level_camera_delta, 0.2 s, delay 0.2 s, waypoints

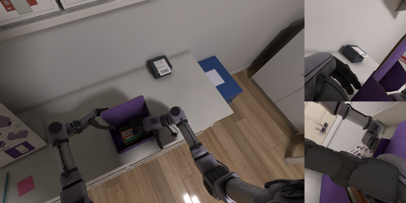R -61 804 177, -55 80 -24, -81 -58 -7, 70, tips 120 -4 39, 24 80 125, 5 83 126, -14 81 121, -42 113 95. L -201 697 221, 90 43 -10, -12 1 -99, 47, tips 14 -10 124, 23 -72 125, 5 -72 125, -13 -72 122, -34 -74 110. Base. Camera 1662, 0 91 42, 100 0 0

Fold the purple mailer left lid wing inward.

R502508497499500497497t500500500i500500500m500493500r500495500l500499500 L506500506500500500492t501498500i500507500m500506500r500508500l502508500 B500501500
